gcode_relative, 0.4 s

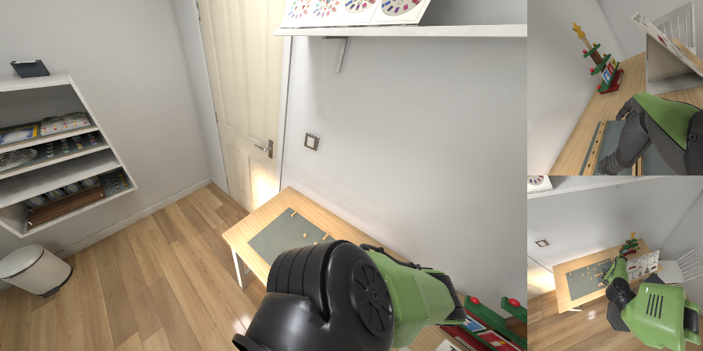R -101 -515 126, -11 -86 -49, -95 24 -20, 52, tips 15 1 124, 15 92 125, 6 44 74, -10 41 66. Base. Head -60 39. Camera 93 -75 886, 39 -68 -63, -87 -50 0

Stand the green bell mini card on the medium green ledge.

G91 G1 X-37.5 Y19.0 Z-5.5 A6.9 B10.2 C0.8 S51.7
